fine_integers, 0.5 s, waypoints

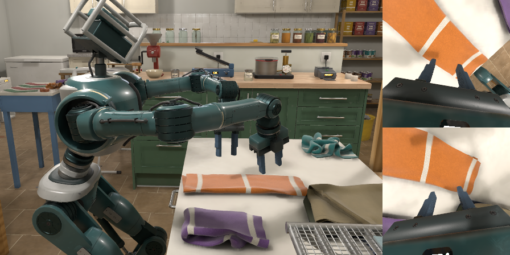R 581 -144 902, 14 27 -95, 85 47 26, 52. L 451 -43 904, 0 -20 -98, -86 -50 10, 50. Base. Camera 392 -1148 1312, -5 96 -28, 100 5 0
58103,-14414,90204,-15440,-26842,-4808,5154,45088,-4288,90444,25780,-14592,1487,5014,0,0,0

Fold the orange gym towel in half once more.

52463,-12596,89376,-19523,-20768,-4185,5454,50788,-2652,89529,21130,-19921,2985,5314,3,-1,0
